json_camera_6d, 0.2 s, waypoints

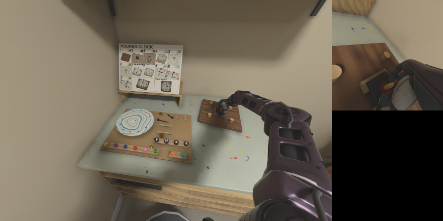R 370 1 750, 1 76 65, -3 -65 76, 18, tips 14 18 91, 14 60 91, 5 38 54, -8 35 48, -19 35 43. Base. Head -18 41. Camera 532, 0 -75 -66
{"arm": {"position": [0.370, 0.001, 0.750], "rotation": [-1.000, 0.025, -0.016, -0.029, -0.654, 0.756], "gripper": 0.018, "thumb": [0.014, 0.018, 0.091], "index": [0.014, 0.060, 0.091], "middle": [0.005, 0.038, 0.054], "ring": [-0.008, 0.035, 0.048], "little": [-0.019, 0.035, 0.043]}, "base": [0.000, 0.000, 0.000], "head": [-0.307, 0.719]}

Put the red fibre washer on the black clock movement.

{"arm": {"position": [0.370, 0.001, 0.750], "rotation": [-1.000, 0.025, -0.016, -0.028, -0.654, 0.756], "gripper": 0.020, "thumb": [0.014, 0.017, 0.091], "index": [0.014, 0.062, 0.091], "middle": [0.005, 0.038, 0.055], "ring": [-0.008, 0.035, 0.048], "little": [-0.019, 0.034, 0.044]}, "base": [0.000, 0.000, 0.000], "head": [-0.304, 0.719]}
